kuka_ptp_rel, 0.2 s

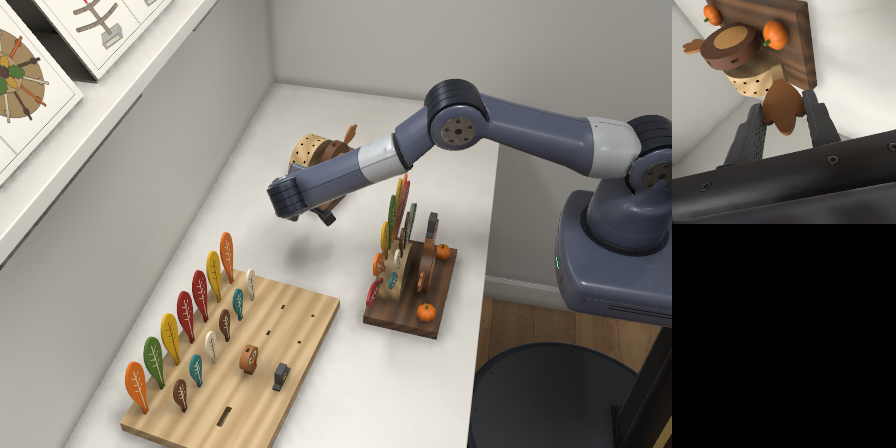R joints -13 81 36 -56 75 41, 723 -29 128, 16 -79 -59, 19 62 -77, 37. Torso joints 577. Base. Camera 377 1083 1096, 17 -72 -68, -97 -23 0

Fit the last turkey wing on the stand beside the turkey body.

PTP_REL {A1 2.75, A2 2.77, A3 -2.55, A4 -5.13, A5 1.85, A6 -1.51}
GRIP(0.0)
